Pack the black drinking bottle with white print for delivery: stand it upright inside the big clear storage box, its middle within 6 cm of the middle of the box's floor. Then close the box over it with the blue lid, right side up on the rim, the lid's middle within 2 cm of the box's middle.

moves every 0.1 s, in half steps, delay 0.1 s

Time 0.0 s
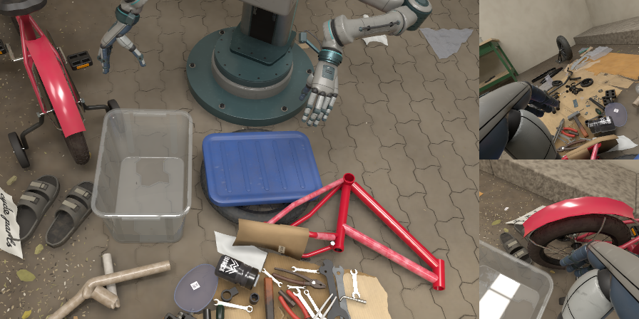C556 R438743492530589467405531496093t515490622i521603619m504605623r487605619l472601598e430661588 L568738458472593476503526597093t515510622i521397619m504395623r487394619l472398598e653715543

hold
L489504483498502498500
L473510454498504494500
L459516428495506490500
L451518415495508488500
L446518407493510488500
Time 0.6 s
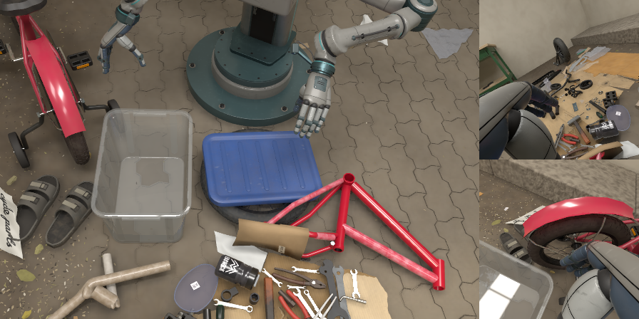C556 R438743492530590467405531496093t515490622i521603619m504605623r487605619l472601598e430661588 L560741444477594475509528596093t515510622i521397619m504395623r487394619l472398598e648701525

L446518407493510488500
L448520407493508486500
L446520407493508486500
L444520405493510488500e409470430
L444520405491510489500
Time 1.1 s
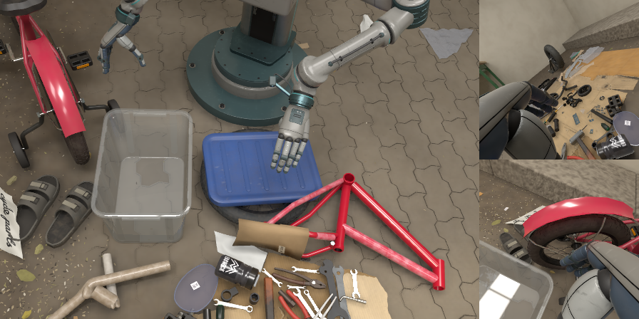C556 R438743492530590467405531496093t515490622i521603619m504605623r487605619l472601598e430661588 L546746418486595471521531593093t515510622i521397619m504395623r487394619l472398598e626684503

L446520407491508489500
L444518405491508489500
L446520407493510488500
L446520407493510488500e394528465
L453518417493508490500e402538474
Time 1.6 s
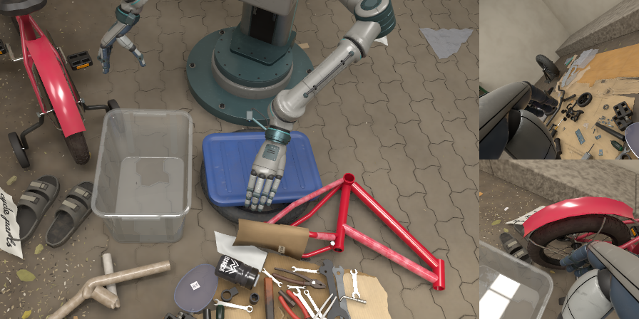C556 R438743492530590467405531496093t515490622i521603619m504605623r487605619l472601598e430660588 L531752392495594467533533588093t515510622i521397619m504395623r487394619l472398598e598686490

L462514434494506492500e415538483
L475508457494504494500e443528494
Le476514498
hold
hold
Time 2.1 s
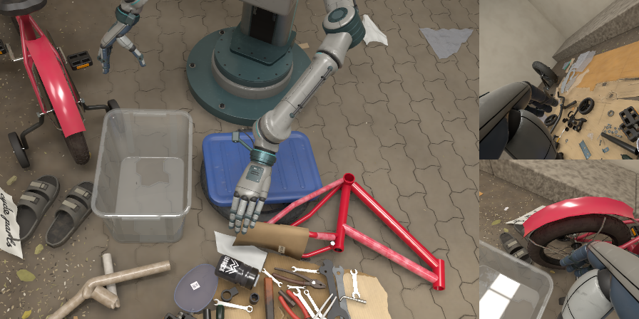C556 R438743492530590467405531496093t515490622i521603619m504605623r487605619l472601598e430660588 L526753383498593464538534586093t515510622i521397619m504395623r487394619l472398598e586691488

hold
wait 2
L500502500
Re500504502 L500506500e500508500
R500498500e502508504 L500510498e500512500
Re502510506 L502514498e500516500
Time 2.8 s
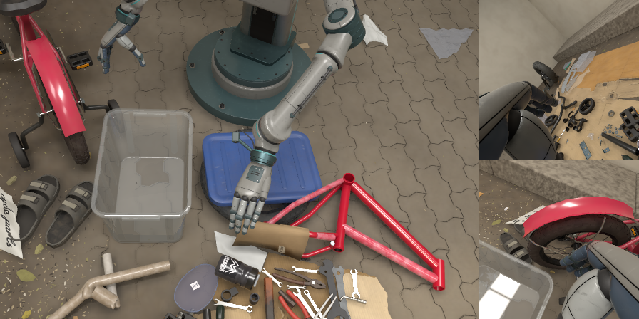C556 R438743492530589467405531496093t515490622i521603619m504605623r487605619l472601598e430661588 L526755383497593464538534586093t515510622i521397619m504395623r487394619l472398598e586693488

Re502512506 L500514500e500516500
Re502516506 L500520500e500520500
Re504518508 L500524500e500524500
Re504520508 L500528500e500528500
Re504520508 L500528500e500528500
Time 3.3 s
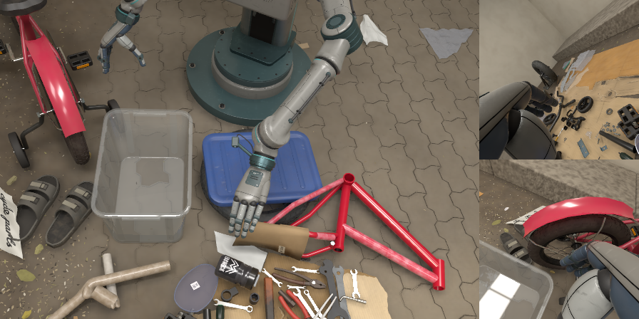C556 R438742492530589467405531496093t515490622i521603619m504605623r487605619l472601598e431666590 L526760383498593464538534586093t515510622i521397619m504395623r487394619l472398598e586699488

Re504522508 L500532500e500532500
Re507526510 L500536500e500536500
Re507528510 L500536500e500538500
Re506530508 L500538500e500540500
R500498498e506530508 L500540500e500540500
